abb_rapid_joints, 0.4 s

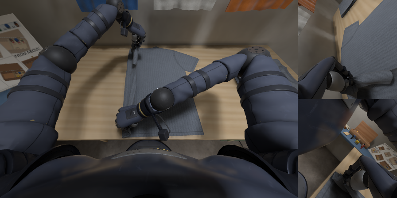R joints 86 21 -104 135 59 -33 20, 224 99 856, -4 24 -97, -24 94 24, 0, tips 12 38 125, 21 49 125, 4 51 126, -12 47 122, -28 49 109. L joints 83 16 -68 55 82 -69 -47, 712 69 923, 25 17 -95, -25 96 11, 0, tips 15 -38 125, 22 -51 126, 4 -50 125, -12 -47 121, -27 -49 109. Torso joints 597. Base. Head 0 60. Camera 117 0 1291, 50 0 -87, 0 -100 0
T_ROB_R: MoveAbsJ [85.5,21.4,-103.8,135.0,59.1,-33.1,20.5], vmax, fine, tool0;
T_ROB_R: g_MoveTo 0.0;
T_ROB_R: Set_thumb [12.4,38.4,124.7];
T_ROB_R: Set_index [21.0,49.4,125.4];
T_ROB_R: Set_middle [3.5,51.1,125.9];
T_ROB_R: Set_ring [-12.5,46.8,122.0];
T_ROB_R: Set_little [-27.6,48.8,109.0];
T_ROB_L: MoveAbsJ [83.1,16.2,-68.2,54.6,82.4,-69.0,-47.2], vmax, fine, tool0;
T_ROB_L: g_MoveTo 0.0;
T_ROB_L: Set_thumb [15.2,-37.7,125.0];
T_ROB_L: Set_index [22.0,-50.7,125.8];
T_ROB_L: Set_middle [3.6,-49.8,125.2];
T_ROB_L: Set_ring [-12.5,-46.8,121.3];
T_ROB_L: Set_little [-27.2,-49.1,109.3];
Set_torso [596.6];
Set_base [0.0,0.0,0.0];
Set_head [0.0,60.1];

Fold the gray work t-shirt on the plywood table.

T_ROB_R: MoveAbsJ [82.7,26.1,-105.4,136.5,55.4,-29.5,17.9], vmax, fine, tool0;
T_ROB_R: Set_thumb [19.3,72.4,108.1];
T_ROB_R: Set_index [18.7,31.2,116.2];
T_ROB_R: Set_middle [4.9,40.9,120.7];
T_ROB_R: Set_ring [-12.5,47.5,121.9];
T_ROB_R: Set_little [-27.1,49.2,108.7];
T_ROB_L: MoveAbsJ [82.0,11.8,-71.2,53.9,77.4,-66.4,-45.3], vmax, fine, tool0;
T_ROB_L: g_MoveTo 0.4;
T_ROB_L: Set_thumb [19.7,-72.8,107.6];
T_ROB_L: Set_index [18.6,-30.8,116.4];
T_ROB_L: Set_middle [4.7,-41.1,120.2];
T_ROB_L: Set_ring [-12.4,-47.0,121.6];
T_ROB_L: Set_little [-27.1,-49.8,109.2];
